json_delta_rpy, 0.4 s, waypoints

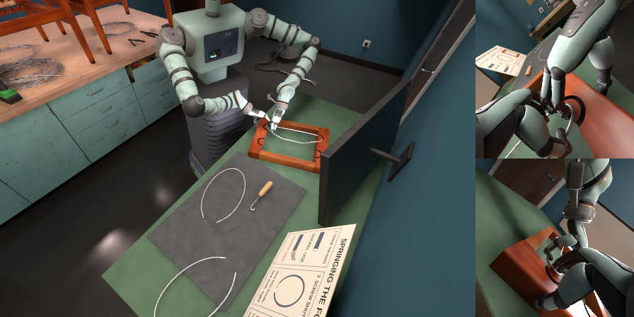R 364 75 41, 24 18 -95, 76 58 30, 52, tips 13 9 105, 18 72 106, 4 75 105. L 412 106 33, -6 -6 -100, -64 77 0, 18, tips 14 -18 90, 14 -60 91, 5 -36 62. Base. Camera 1043 -569 834, -53 38 -76, 57 82 1

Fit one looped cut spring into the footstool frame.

{"right": {"position": {"x": -1.4, "y": -0.7, "z": -0.8}, "rotation": {"roll": 0.6, "pitch": -1.0, "yaw": 0.0}, "grip": 0.44, "thumb": {"thumb_x": -0.3, "thumb_y": 7.3, "thumb_z": -0.5}, "index": {"index_x": -0.2, "index_y": -6.4, "index_z": -0.5}, "middle": {"middle_x": 0.0, "middle_y": -5.9, "middle_z": 0.0}}, "left": {"position": {"x": -1.9, "y": -1.1, "z": 1.3}, "rotation": {"roll": 0.0, "pitch": 0.0, "yaw": 0.2}, "grip": 0.23, "thumb": {"thumb_x": 3.2, "thumb_y": 0.3, "thumb_z": 0.3}, "index": {"index_x": -0.2, "index_y": -0.5, "index_z": 0.2}, "middle": {"middle_x": 0.0, "middle_y": 0.0, "middle_z": 0.4}}, "base": {"forward": 0.2, "left": 0.1, "turn_left": 0.0}}
